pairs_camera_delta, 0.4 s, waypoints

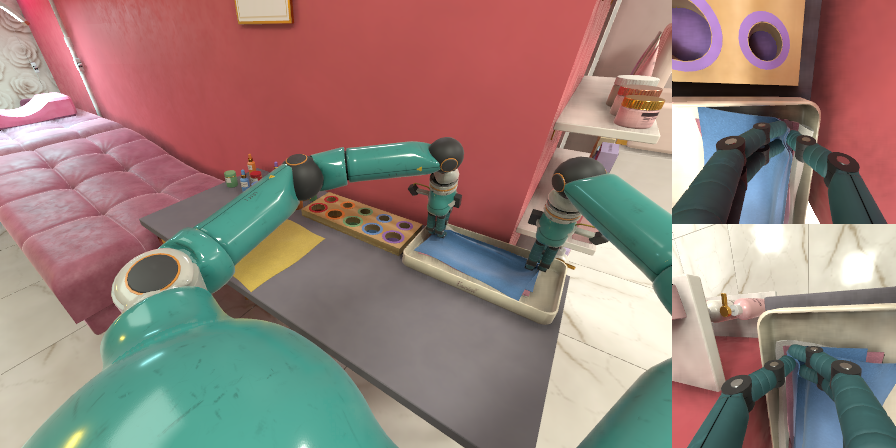R 457 75 697, 20 65 73, -58 68 -45, 0, tips 0 4 143, 12 13 148, -12 23 144. L 271 13 805, 21 65 73, 57 -68 45, 0, tips 0 10 147, 12 -5 147, -12 -6 148. Base. Camera 503, -2 -83 -55

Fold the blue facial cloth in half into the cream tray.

R: position x=+0 y=-4 z=-3 grip=+24 thumb thumb_x=+0 thumb_y=-26 thumb_z=+2 index index_x=+0 index_y=+7 index_z=-1 middle middle_x=+0 middle_y=-3 middle_z=+2 | L: position x=+0 y=-4 z=-2 grip=+23 thumb thumb_x=+0 thumb_y=+11 thumb_z=-2 index index_x=+0 index_y=-15 index_z=+0 middle middle_x=+0 middle_y=-15 middle_z=-2 | base forward=+0 left=+0 turn_left=+0.0
